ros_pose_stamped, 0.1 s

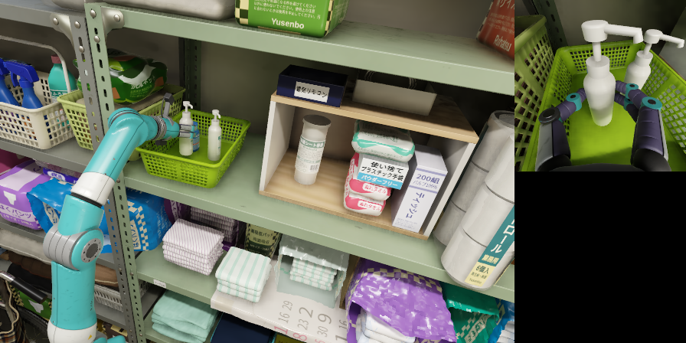R 362 -349 1491, 59 -72 -35, -77 -64 2, 33, tips 0 -24 122, 10 24 123, -10 23 123. Camera -474 -115 1890, 74 -43 -52, -45 -89 10
pose: {position: {x: 0.3616, y: -0.3490, z: 1.4913}, orientation: {x: 0.747, y: -0.342, z: 0.513, w: 0.251}}
gripper: {position: 0.0329}
thumb: {thumb_x: 0.0000, thumb_y: -0.0239, thumb_z: 0.1217}
index: {index_x: 0.0097, index_y: 0.0235, index_z: 0.1228}
middle: {middle_x: -0.0097, middle_y: 0.0233, middle_z: 0.1225}

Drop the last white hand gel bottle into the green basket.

pose: {position: {x: 0.3683, y: -0.3540, z: 1.4768}, orientation: {x: 0.757, y: -0.343, z: 0.505, w: 0.233}}
gripper: {position: 0.0180}
thumb: {thumb_x: 0.0000, thumb_y: -0.0094, thumb_z: 0.1167}
index: {index_x: 0.0097, index_y: 0.0116, index_z: 0.1198}
middle: {middle_x: -0.0097, middle_y: 0.0118, middle_z: 0.1196}
